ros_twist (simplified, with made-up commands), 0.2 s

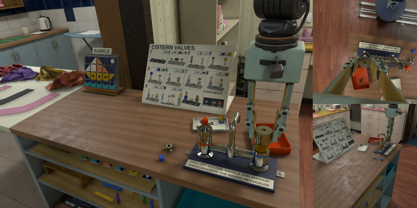R 745 -313 1006, 0 0 -100, 0 100 0, 45. Camera 141 -331 1399, 77 45 -46, 46 -88 -10

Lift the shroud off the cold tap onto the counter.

twist: {linear: {x: 0.001, y: 0.002, z: 0.193}, angular: {x: 0.00, y: 0.00, z: 0.00}}
gripper: {position: 0.035}
